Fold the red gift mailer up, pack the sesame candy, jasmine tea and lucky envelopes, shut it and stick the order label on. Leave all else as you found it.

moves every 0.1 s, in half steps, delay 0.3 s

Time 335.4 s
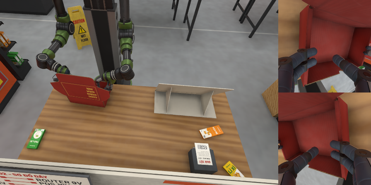C554 R396718423546587483415549520022t500480646i512519647m488519647e370671520 L445718415450586499414450510029t500524646i512478646m488479646e482669499

L496530501i500493502m500491503
L493528502i500491503m500489504
Ri500503501 Li500488504m500486505
Li500487505m500484506
Li500485505m500482506
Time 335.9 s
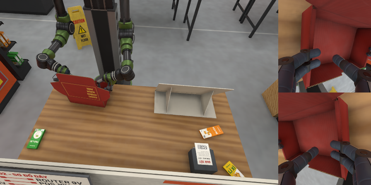C554 R396718423546587483415549519022t500480646i512519646m488519647e370671520 L445719415451587499413451510022t500524646i512485644m488486643e482669498

Li500484505m500480506
R497512501t500492500i500512501m500538501 L493512502t500507500i500474504m500470505
R495494503t500484500i500523500m500549497 L491488501503500503500t500516500i500463502m500460503
R493472502501500503500t500483499i500528499m500554494 L493462502503500499500t500523500i500456501m500450500
R489448503503500511500t500489500i500528499m500554493 L500440500501498490500t500519500i500448495m500447496
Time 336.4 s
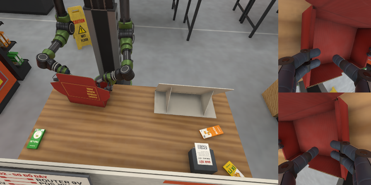C554 R396718423546587482415549519023t500479646i512519646m488519647e370671520 L445719415451587499413451510023t500524646i512483645m488485644e482669498

R489426503500500515500i500521498m500547492 L529432501500490485500i500454492m500449490
R497400503490500512500t500498500i500500501m500506498 L568434503505476485500i500469491m500465489
R501382504483500507500i500491501m500475504 L605436506506464487500i500507501m500504500
R502376507478500503500i500489501m500470505 L625442508510454488500i500523506m500524506
R503376505477500501500i500493500m500478502 L632446508510452488500i500524506m500527507
